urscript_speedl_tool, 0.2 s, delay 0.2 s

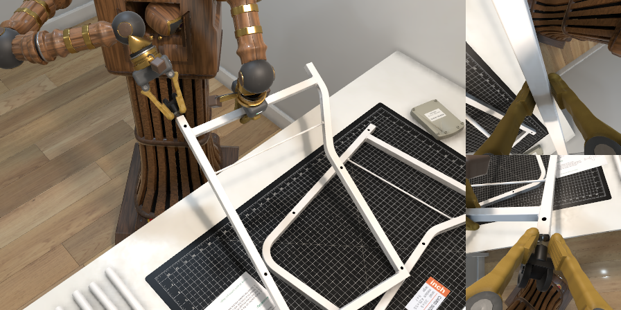R -121 857 865, 47 75 -46, -87 32 -36, 14. L 38 902 902, -10 91 40, -50 -39 78, 13. Camera 1878, 1 76 65, 100 -1 0

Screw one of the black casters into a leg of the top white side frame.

speedl(in_tool([0.000, 0.013, 0.002, 0.67, -0.01, 1.28]), a=5) # right
rq_move(233) # right
speedl(in_tool([0.000, 0.000, 0.000, 0.00, 0.00, 0.00]), a=5) # left
rq_move(255) # left
